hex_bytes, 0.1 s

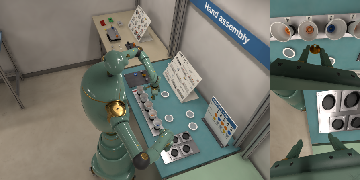R 213 1393 715, -1 100 0, 89 1 45, 85. L 180 1411 1231, 1 100 0, -7 0 100, 34. Base. Camera 1547, 1 73 68, 100 -2 0

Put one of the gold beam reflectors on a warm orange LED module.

8008008008008008003A681B6D07E17FD80183DBD7800800800
